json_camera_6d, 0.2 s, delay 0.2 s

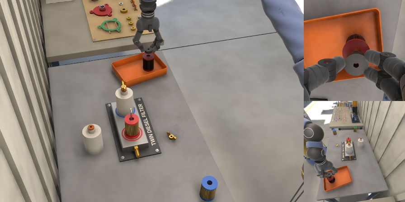R -20 -265 1781, -1 72 70, 97 -17 19, 30, tips 0 -26 176, 15 25 178, -15 26 178. Base. Camera 1164, 1 -72 -70
{"arm": {"position": [-0.020, -0.265, 1.781], "rotation": [-0.258, -0.674, 0.693, 0.966, -0.174, 0.191], "gripper": 0.030, "thumb": [0.000, -0.026, 0.176], "index": [0.015, 0.025, 0.178], "middle": [-0.015, 0.026, 0.178]}, "base": [0.000, 0.000, 0.000]}

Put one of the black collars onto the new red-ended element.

{"arm": {"position": [-0.027, -0.267, 1.689], "rotation": [-0.259, -0.673, 0.693, 0.966, -0.175, 0.190], "gripper": 0.015, "thumb": [0.000, -0.016, 0.173], "index": [0.015, 0.020, 0.176], "middle": [-0.015, 0.018, 0.176]}, "base": [0.000, 0.000, 0.000]}
